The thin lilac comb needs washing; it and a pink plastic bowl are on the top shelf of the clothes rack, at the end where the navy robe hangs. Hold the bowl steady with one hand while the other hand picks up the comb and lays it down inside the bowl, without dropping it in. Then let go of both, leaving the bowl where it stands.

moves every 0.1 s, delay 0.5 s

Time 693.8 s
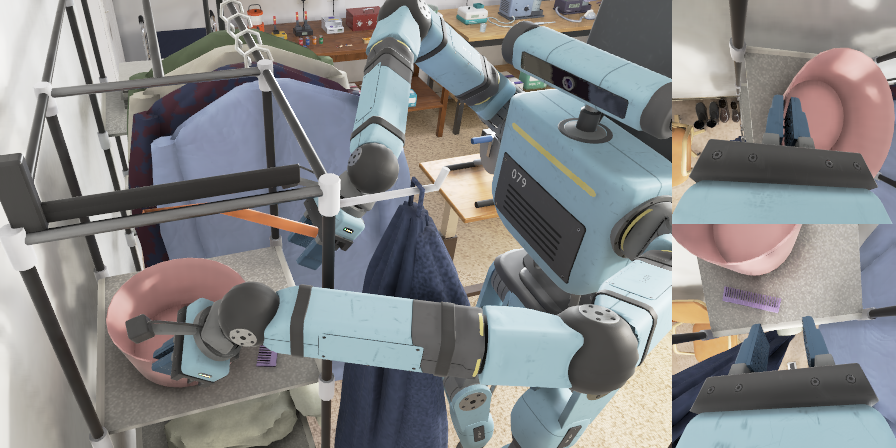C538 R486652422441580485468494595044e532592525 L442660373429570513492474596006e574631358

R513504537500514500500
R508502528501511499500
R502501519501504499500e505494511
R498501515501497499500
R496501514500494499500
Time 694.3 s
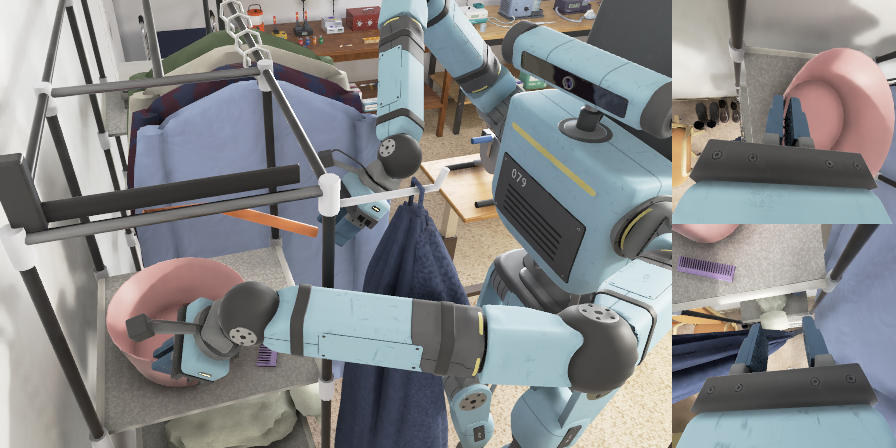C538 R498661450436574480470500596044e535580545 L441660373429569513492474596006e574631358

R495500514500493500500
R496500514500493500500
R496500513500493500500
R496501513500493500500
R496501513500493500500e491509525
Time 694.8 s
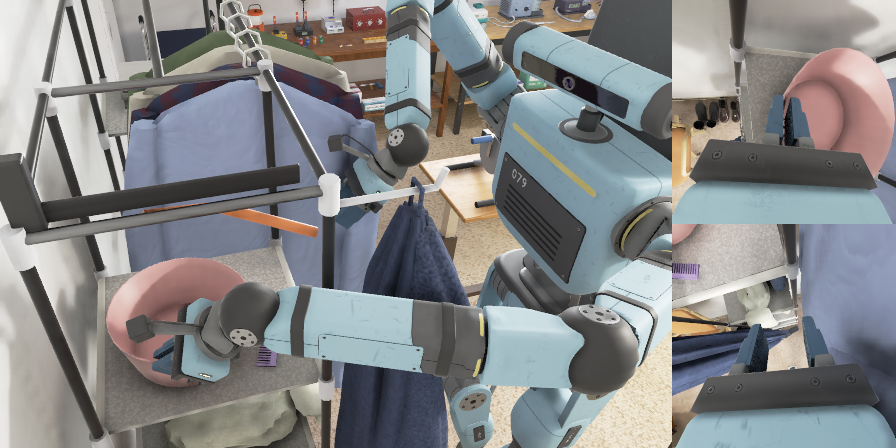C538 R500662463435574485478500598044e538576554 L442660373429569513492474596006e574631358

R496500514500493500500e486515529
R496500514500493500500e488513528
R496500513500493500500e494508523
R497500511500494500500e498505519
R498500509500495500500
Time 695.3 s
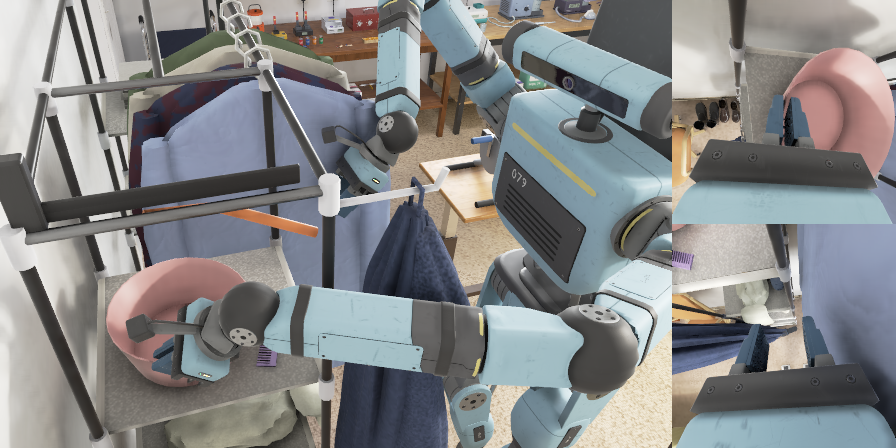C538 R498662470437574476465500594044e536577566 L442660373429569513492474596006e574631358

R499500505501496500500
R501499494
R503498482500500499500
R505497472500501499500e500496473
R505496468500502499500e501495467
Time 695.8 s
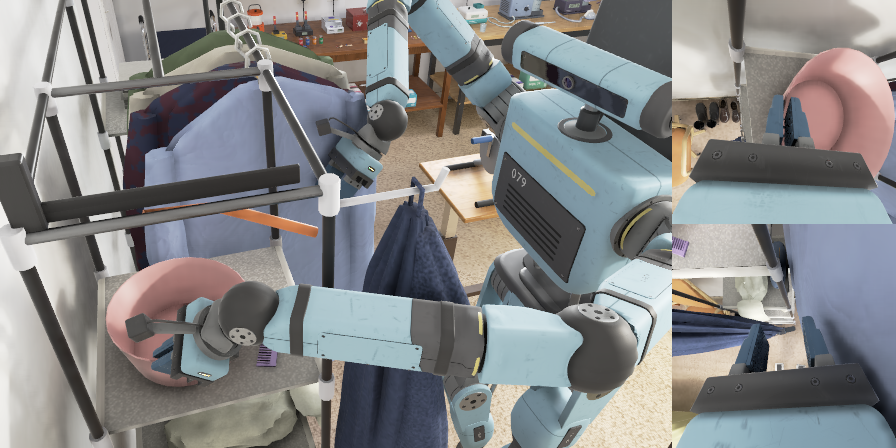C538 R496662477441574469453500588044e531583580 L441660373429569513492474596006e574631358

R506495468500502499500
R506496474
R503498486500501500500
hold
hold
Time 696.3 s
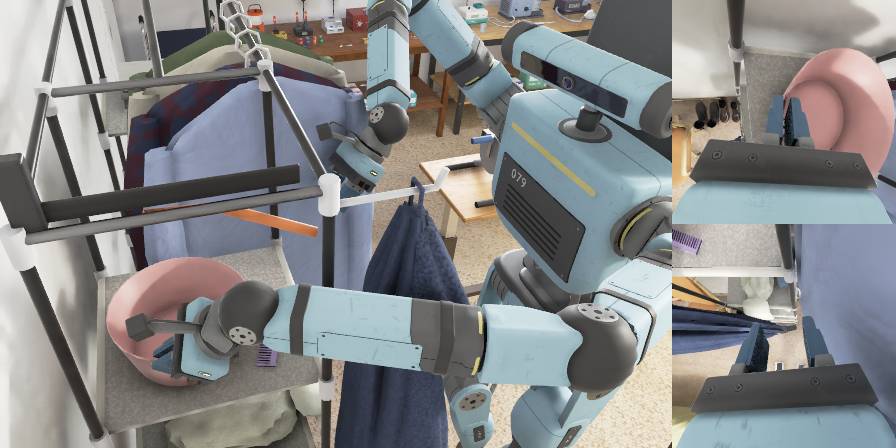C538 R497661469442575468452500588044e531583575 L441660373429570513492474596006e574631358

hold
hold
hold
hold
R500500500
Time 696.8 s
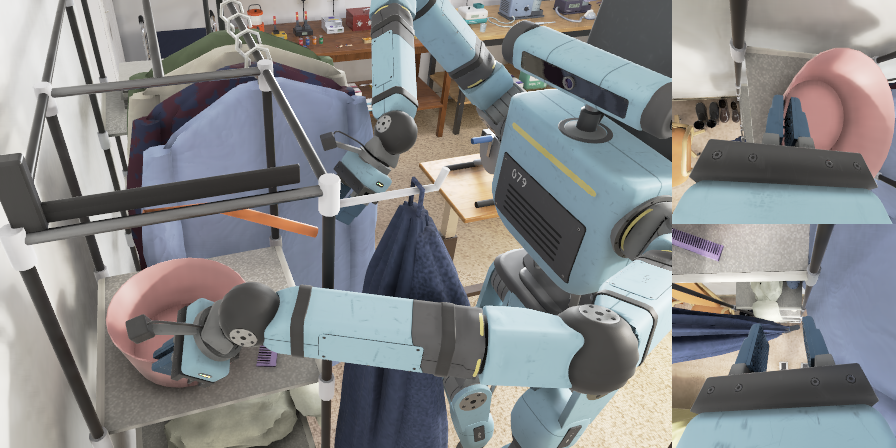C538 R499659460442576470454500589044e531582564 L442660373429569513492474596006e574631358

hold
hold
hold
R498500487501499499500
R495501473
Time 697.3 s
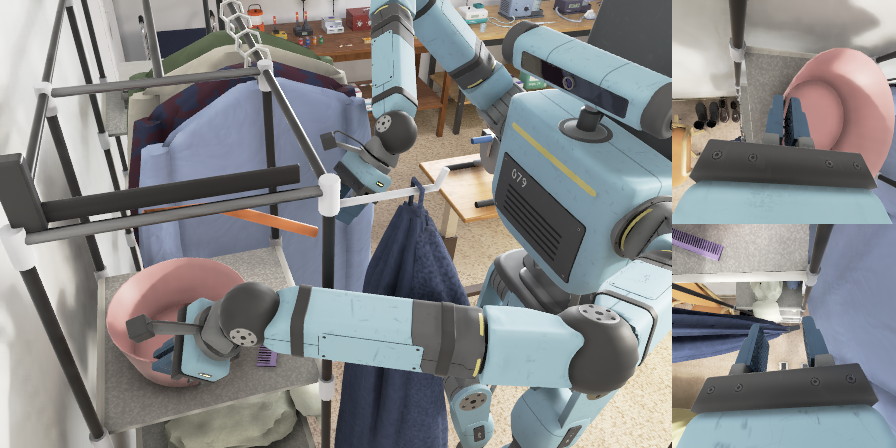C538 R499659460442576470454500589044e531582565 L442660373429570513492474596006e574631358

R492501462501499499500e496508467 L500500499
R490500456501498498508e495510463
R489499453501498497500e494514461
R486499454501499497519
R483499456501499497500
R480500457502499497531
R477503457502500497500 L499500501
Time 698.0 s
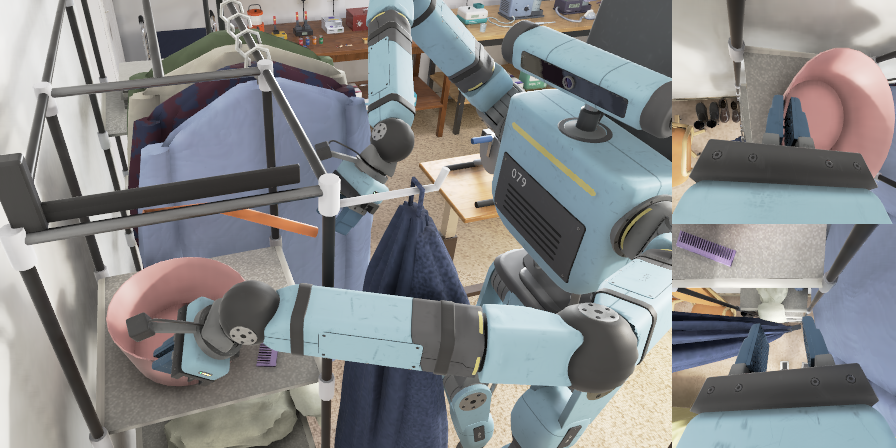C538 R498660452443577470453500588044e529584555 L442660373429570513492474596006e574631358

R477507458501500497516
R478512463501500497500
R480515469502500497507
R484515475502500497500
R488514481
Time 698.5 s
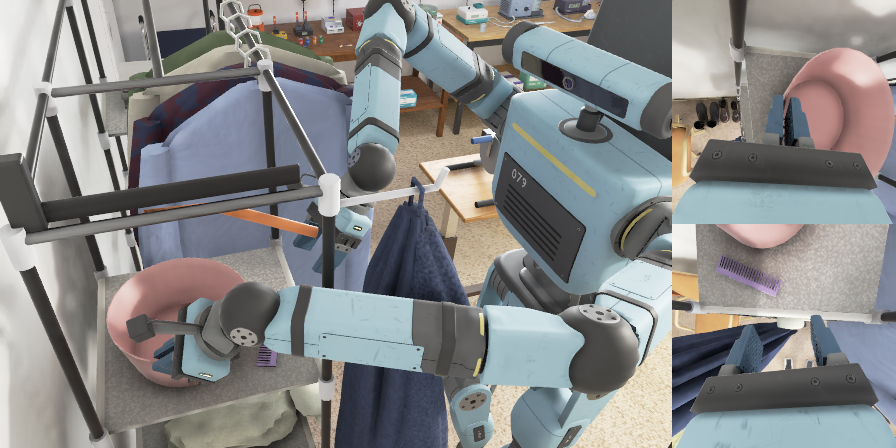C538 R488660425449581471451500587071e525595533 L442660373429570513492474596006e574631358

R493508491
R497502498500500500500
hold
hold
hold
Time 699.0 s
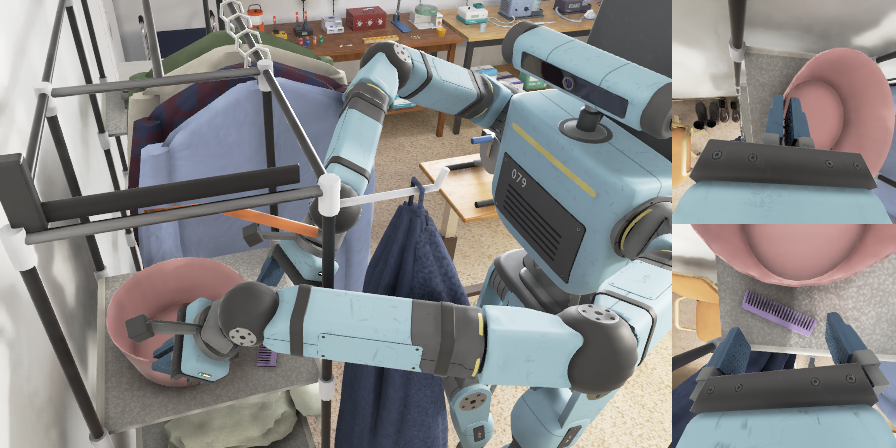C538 R477666406455586475451500587094e524613513 L441660373429570513492474596006e574631358

R500500500
hold
hold
hold
hold
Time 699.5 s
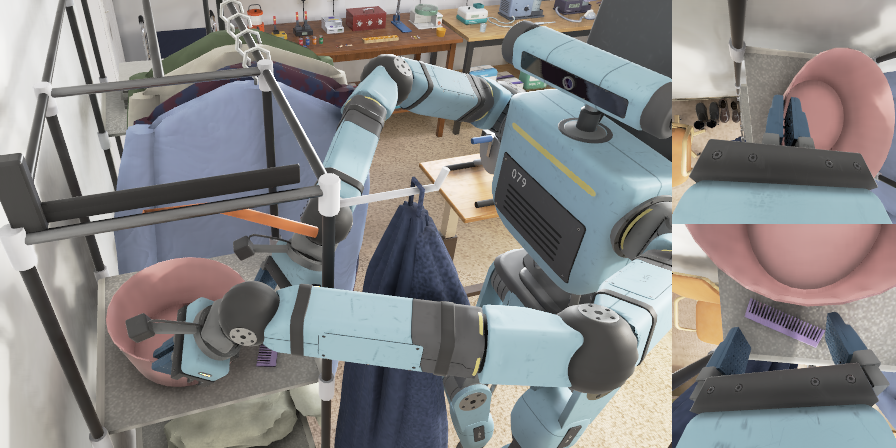C538 R476668403456586475451500587094e524617510 L442660373429569513492474596006e574631358

R499502500e502498499
R496508499e506496495
R492513498e509496490
R489512498e511496489
R490507498e510497490
R494503499e506499495
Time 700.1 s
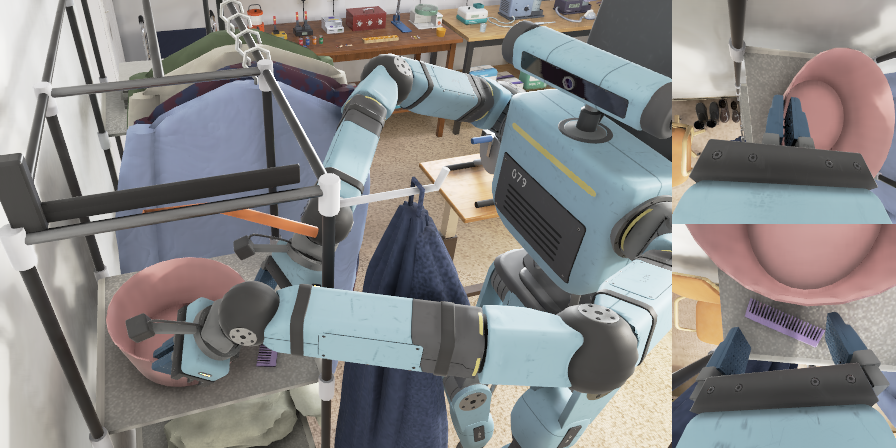C538 R476668403456586475451500587094e524616510 L442660373429570513492474596006e574631358

hold
hold
hold
hold
hold
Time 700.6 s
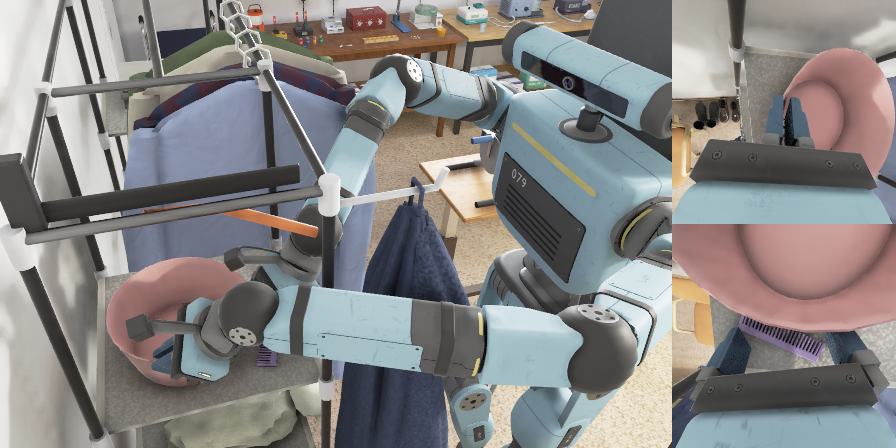C538 R471673402456586475451500587094e528615505 L441660373429569513492474596006e574631358

hold
hold
hold
R501503500
R501505500e496504503
R500505500e495505503
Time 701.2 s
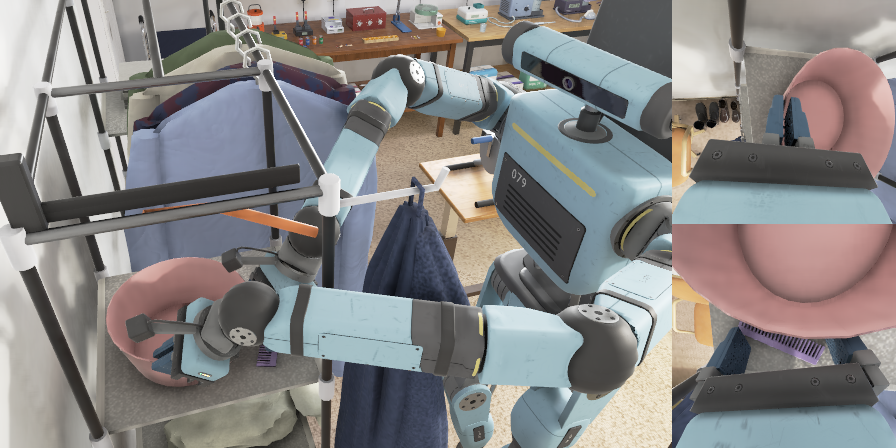C538 R471674402456586475451500587094e529615505 L441660373429569513492474596006e574631358

R499505500e495506503
R499505499e496507502
R500506499e497506502
Re498504502
R500503500500500501500
hold
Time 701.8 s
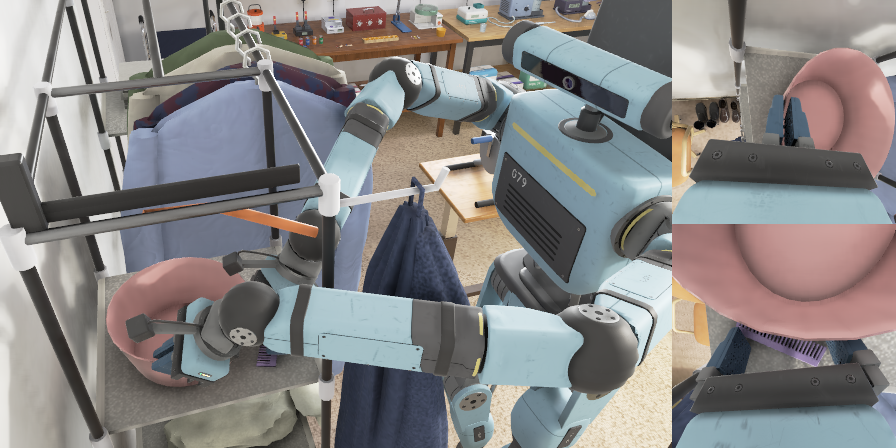C538 R471675402456586475451500587094e527616505 L441660373429569513492474596006e574631358

hold
hold
hold
R502502496501500500484
R504502493501500500468e500507495
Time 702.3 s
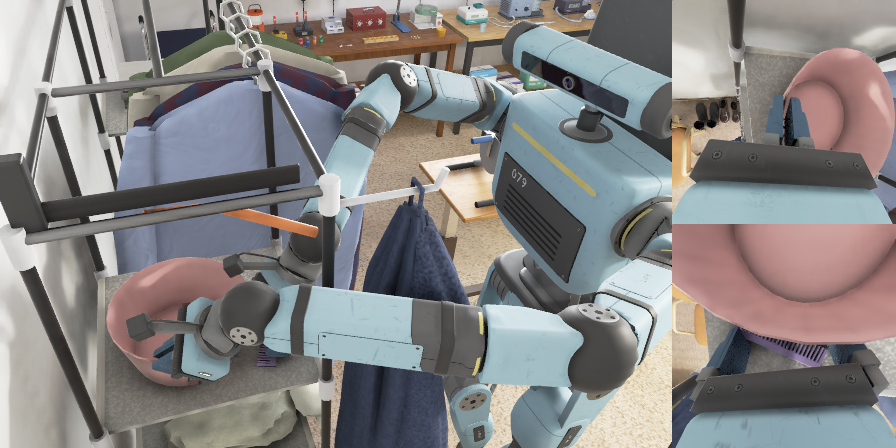C538 R471676402455585474451500587094e526618506 L442660373429569513492474596006e574631358

R505501491e499510495 L500500499
R504501491500500500460e500509495
R503502492500500500479e500509495
R503502493500500500480e501507495
R504503492
R504506491
R502505492
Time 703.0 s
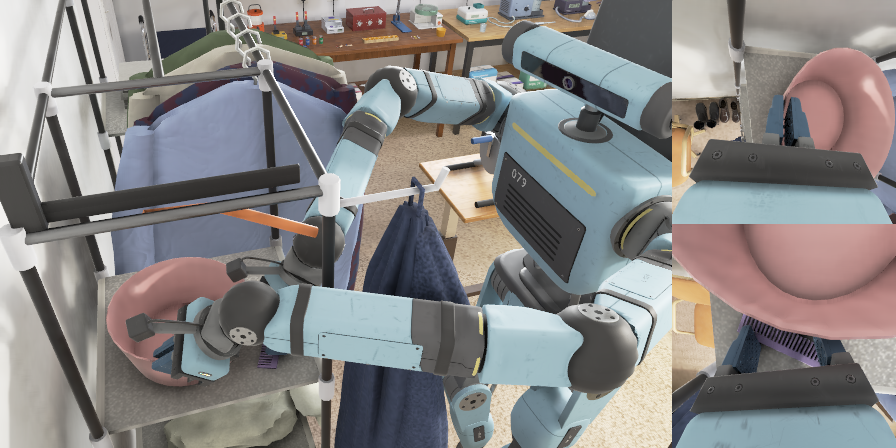C538 R473676399455586475451500587056e526620505 L442660373429569513492474596006e574631358

hold
R500505499500507500500e501506495
R499505501500514500500e502510492
R499505500500510500500
hold
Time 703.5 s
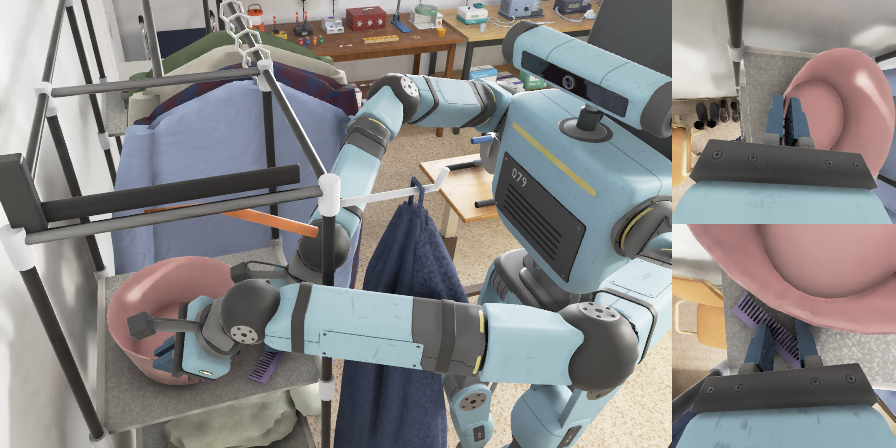C538 R475675396455586475451500587029e527623502 L442660373429569513492474596006e574631358

hold
hold
hold
hold
hold
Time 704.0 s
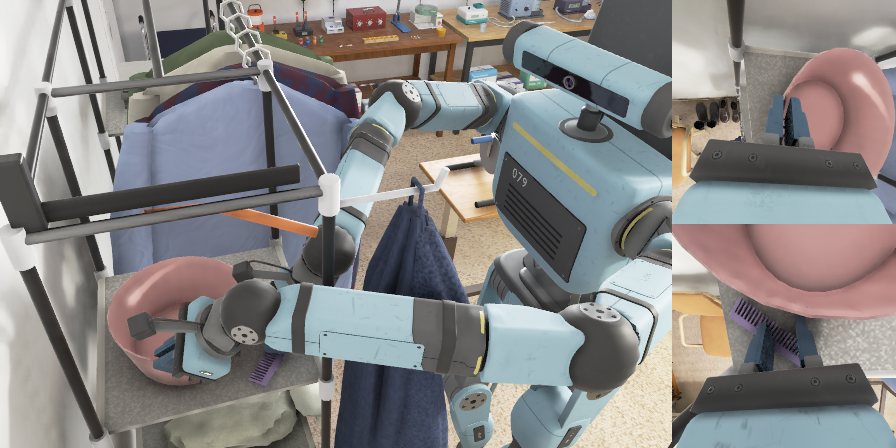C538 R475676397452585480463500593029e527625500 L442660373429569513492474596006e574631358

R498499500
R497493503501499500500
R496491510500496500500
R497491518500493500511
R499491523500494501500
R503490522499497501523
R509485513499501501500
R513481502499504502511
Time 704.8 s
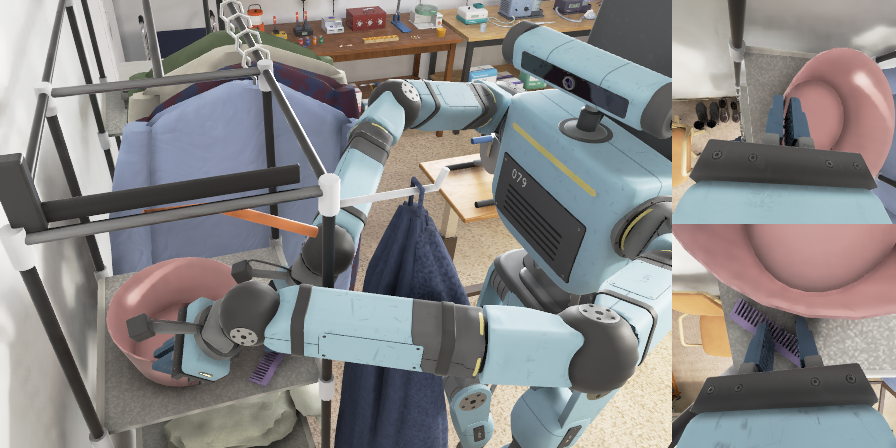C538 R474675397452586481462500593029e527624501 L442660373429570513492474596006e574631358

R512486491500507501500
R508494485500508500511
R500507483500506500500
R494517484500504500500
R492521486500501500500
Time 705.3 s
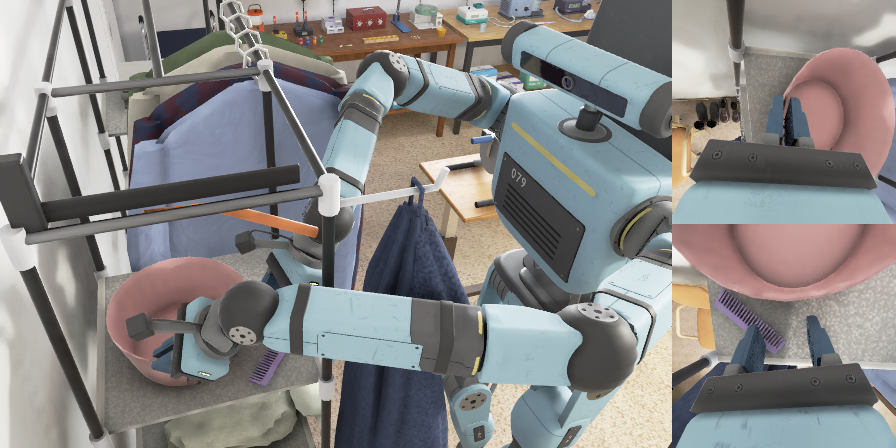C538 R475668407452585476456500590052e523615513 L441660373429570513492474596006e574631358

R492519490500498500500
R495511495
hold
R500501500
hold
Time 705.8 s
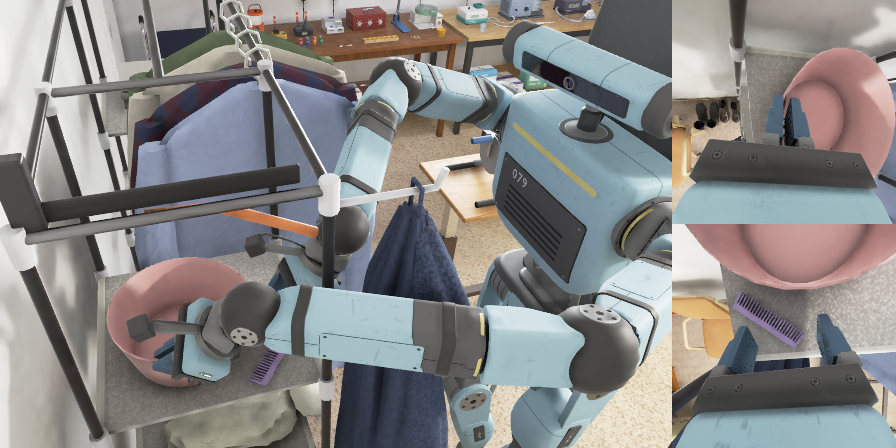C538 R478668400449584482466500594074e528617504 L442660373429569513492474596006e574631358

hold
R500500500
hold
hold
hold
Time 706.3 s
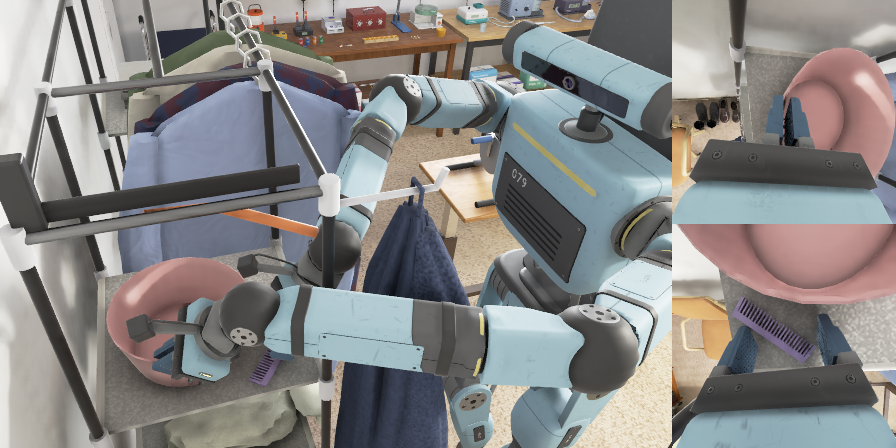C538 R476673397449584481465500594074e528623501 L442660373429569513492474596006e574631358

hold
hold
hold
hold
hold
R501500500499501503500
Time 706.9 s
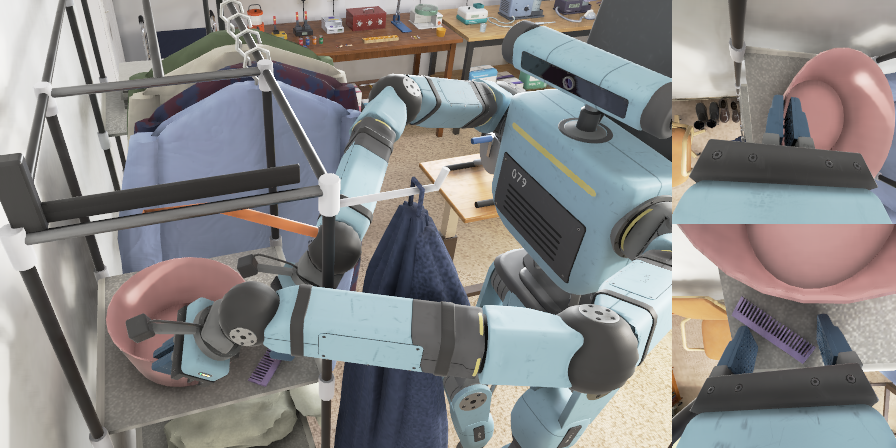C538 R476673397449584481465500594074e528623501 L442660373429569513492474596006e574631358

R501501499498501506500
R501503498498501505500e498502502
R500507499
R498509499500500501500
R498507499
R500504500
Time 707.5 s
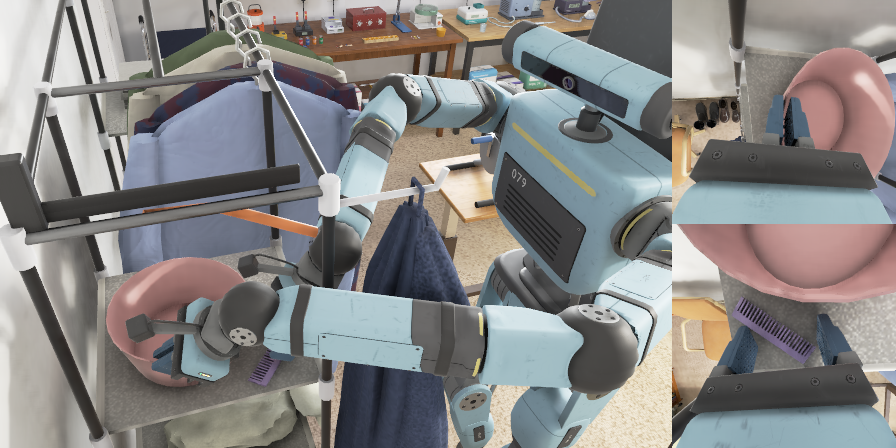C538 R476674397448583481465500594074e528622501 L441660373429570513492474596006e574631358

hold
hold
hold
hold
hold
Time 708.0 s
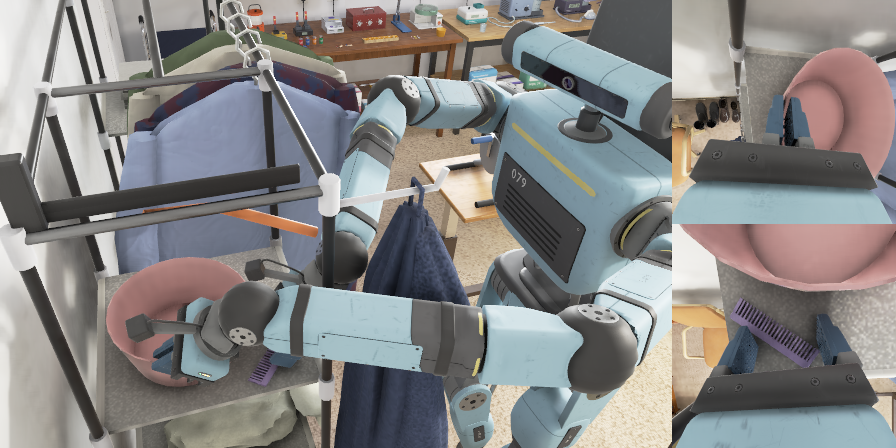C538 R476676396443580480466500594074e527623501 L441660373429570513492474596006e574631358

hold
R502503498500498500491
R504503496500496500482
R506503495501495499500
R507503494501495499472
R508503494500494500500
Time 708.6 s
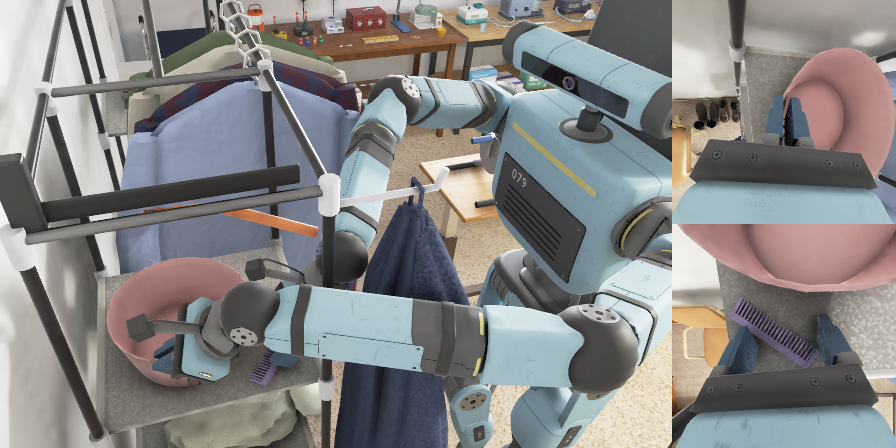C538 R476676396443580479466500594074e527623501 L442660373429569513492474596006e574631358

R509503494500494500465
R509503494501494500500
R508503494501495500485
R506503494500495499500
R506503494500495499500
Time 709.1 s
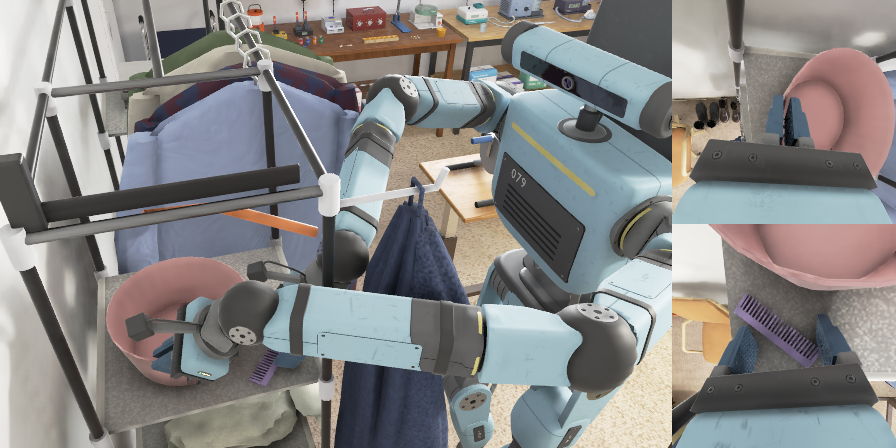C538 R477676395445580476460500592074e527623502 L441660373429570513492474596006e574631358

R505503496500496499497
hold
R503503497500499500496
R503503497500499500508
hold
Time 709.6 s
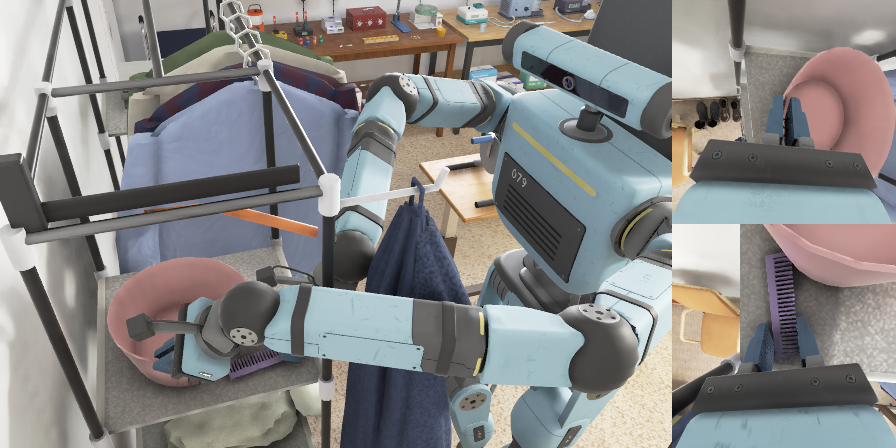C538 R480676393447580471451500587031e526623503 L442660373430570514493474596006e574631358

hold
hold
R502503498
hold
hold
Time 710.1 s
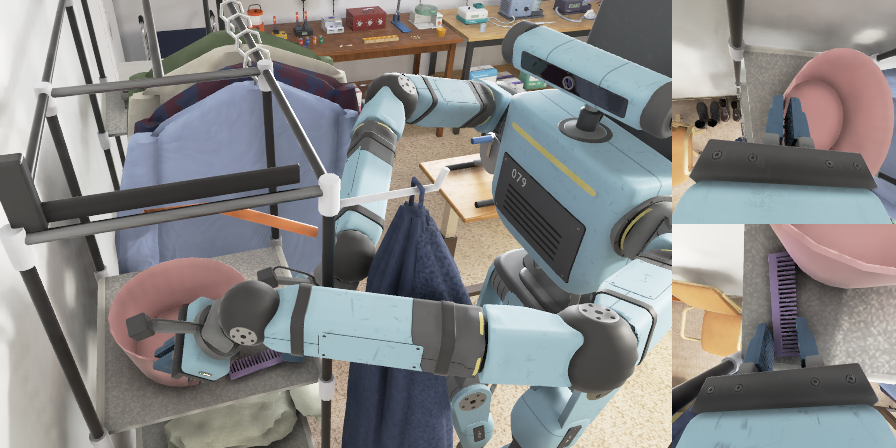C538 R481676393447579469450500587030e526623503 L442660373430570514493474596006e574631358

hold
hold
hold
hold
hold
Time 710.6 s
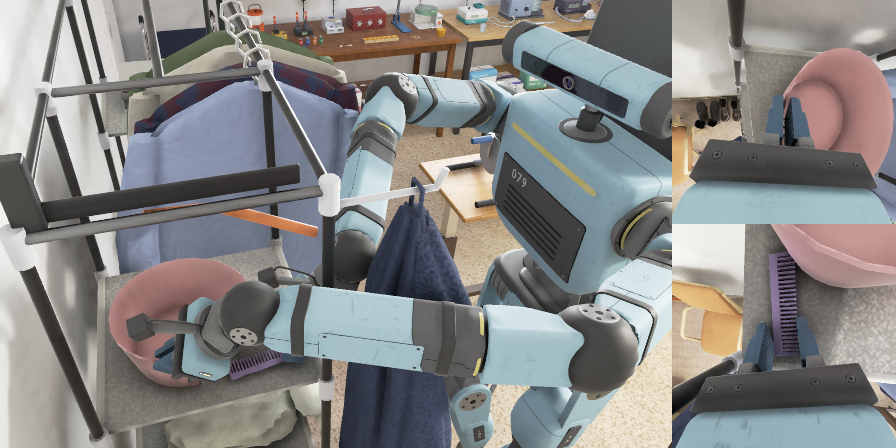C538 R481676392447579469450500587031e526623503 L442660373430570514493474596006e574631358

hold
hold
hold
hold
hold
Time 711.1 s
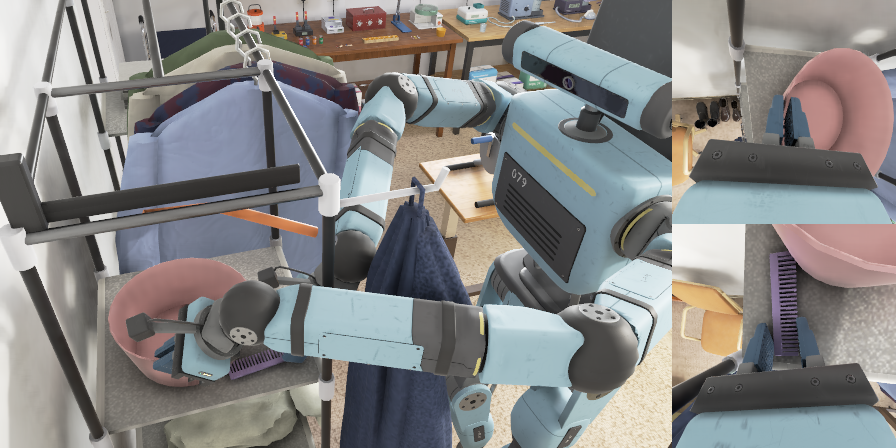C538 R481676392448579469450500586031e526623503 L442660373430570514493474596006e574631358

R501503498501499500517
hold
hold
hold
R500502497500500500500
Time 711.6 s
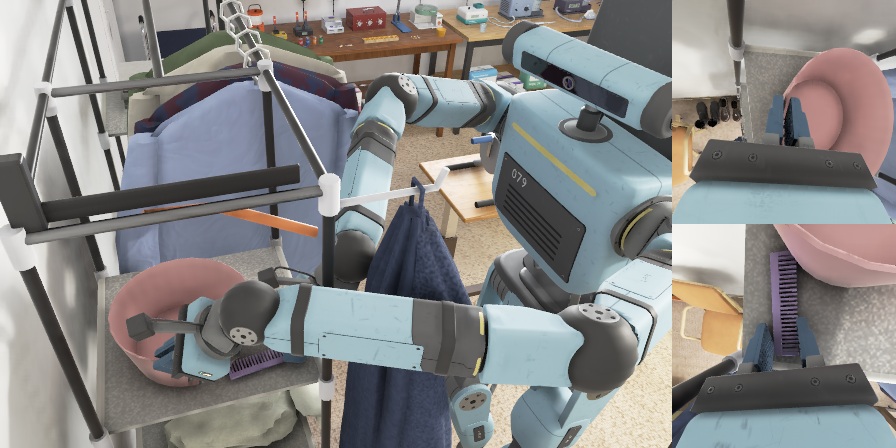C538 R481676392448580469450500586031e526623503 L442660373430570514493474596006e574631358

R495500495499501501500
R489497493499502502500
R485497493499503502500
R485499495499503502500
R488502497499503502500
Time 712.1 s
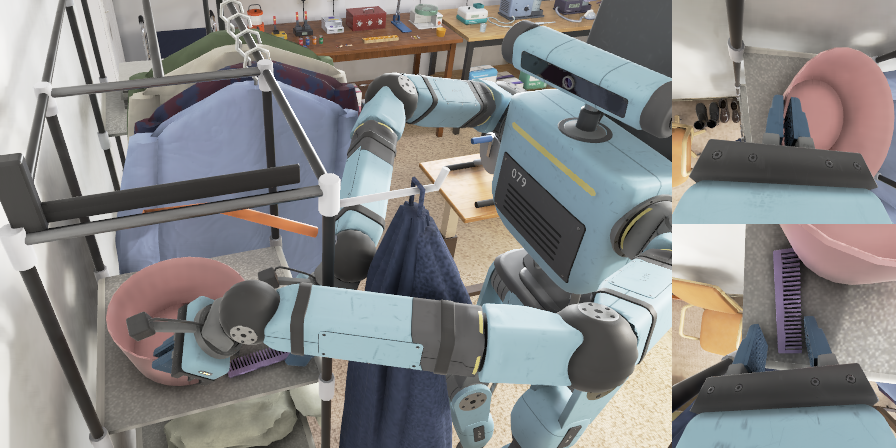C538 R481676393448580469449500586048e526623503 L441660374429569513492474596006e574631358

R492503498499502502500
R497502499
hold
hold
hold
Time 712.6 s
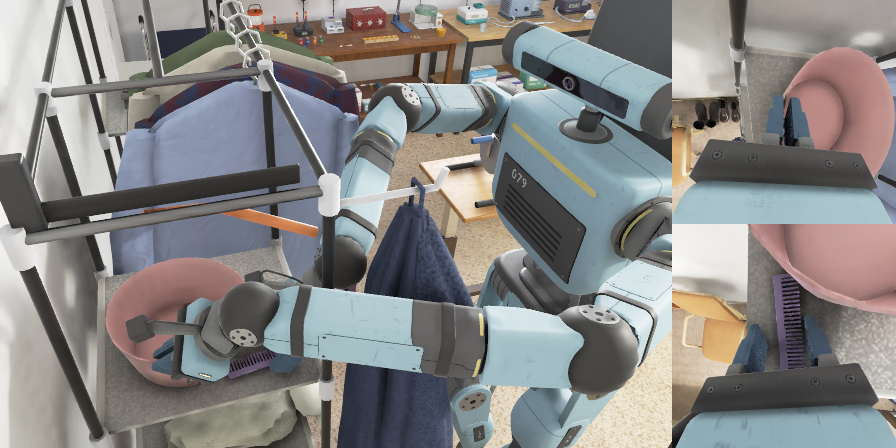C538 R475676390444578470453500588048e528626499 L442660373429570513492474596006e574631358

hold
hold
hold
hold
hold
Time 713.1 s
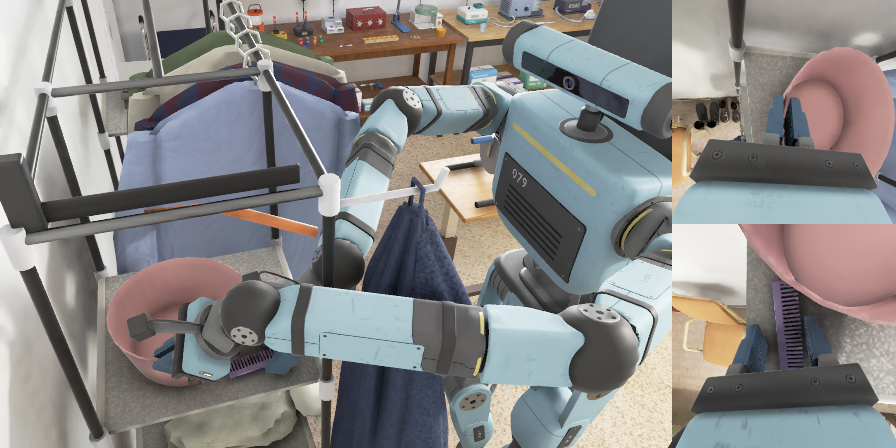C538 R474676389443577470454500589048e528628498 L442660373429569513492474596006e574631358

R498502499500500500476
hold
hold
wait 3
R502499500500498500494
R506496501500496500500
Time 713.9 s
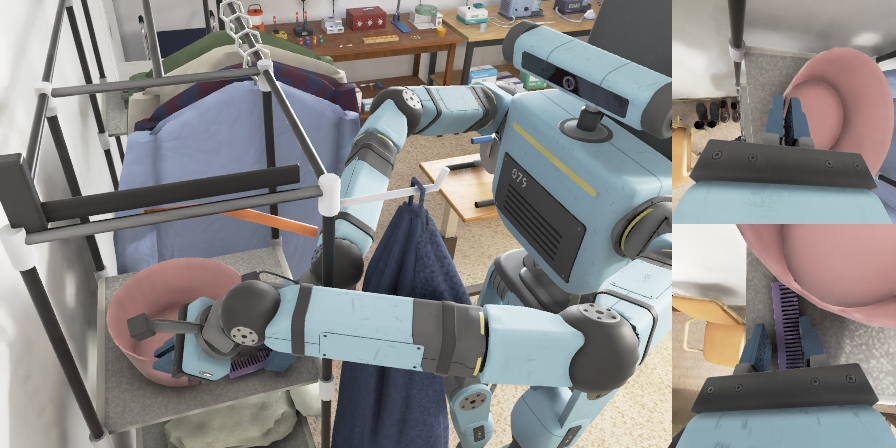C538 R474676389443577470454500589030e528628498 L442660373430570513493475596006e574631358

R510493502500494500500
R514491502500492500500
R519487503500490500500
R523484505500488500500
R522479508500488500500
R519474510500491499500 L495502499
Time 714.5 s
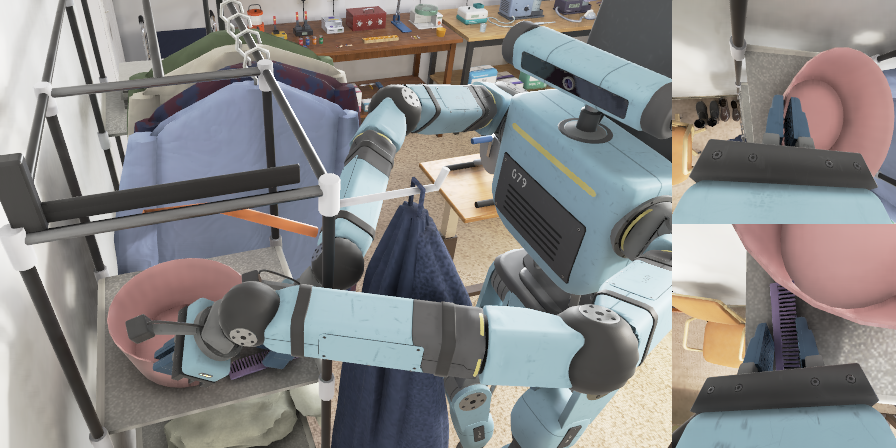C538 R474675390443576470453500588030e528626499 L442660373430571514492474596006e574631358

R512469510500495499500
R505475507
R501488502
hold
hold
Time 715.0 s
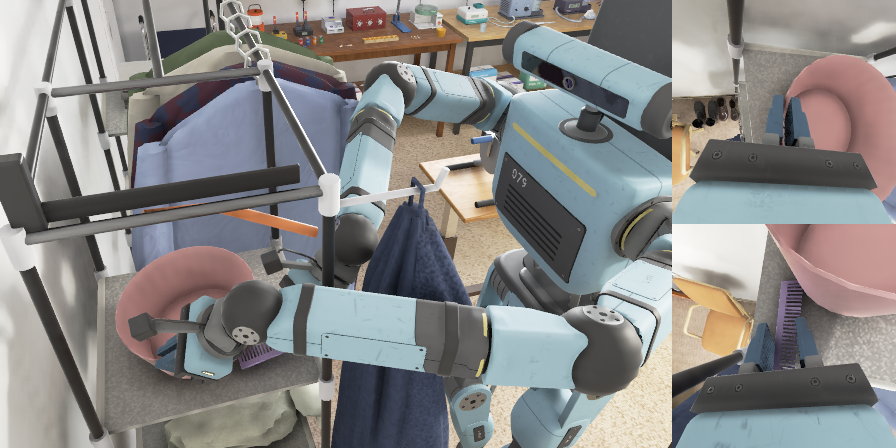C538 R482667392446575461440499580024e525617508 L442659373429569515493473596006e575631357

hold
hold
L499500500500500500500
hold
hold
